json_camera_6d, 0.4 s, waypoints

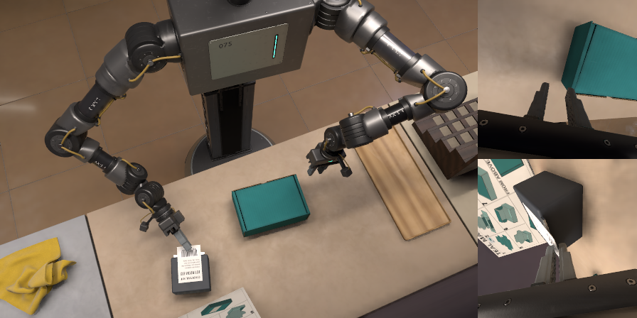R -167 285 1313, 57 81 10, -6 -8 100, 7. L 258 40 1355, -19 50 84, -94 16 -31, 28. Base. Camera 2251, 1 -40 -92
{"right": {"position": [-0.167, 0.285, 1.313], "rotation": [-0.818, 0.576, 0.000, -0.056, -0.079, 0.995], "gripper": 0.007}, "left": {"position": [0.258, 0.040, 1.355], "rotation": [0.294, 0.850, -0.438, -0.937, 0.164, -0.309], "gripper": 0.028}, "base": [0.000, 0.000, 0.000]}

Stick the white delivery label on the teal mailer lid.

{"right": {"position": [-0.167, 0.286, 1.312], "rotation": [-0.819, 0.574, -0.001, -0.056, -0.078, 0.995], "gripper": 0.000}, "left": {"position": [0.258, 0.040, 1.355], "rotation": [0.294, 0.850, -0.437, -0.937, 0.164, -0.310], "gripper": 0.028}, "base": [0.000, 0.000, 0.000]}
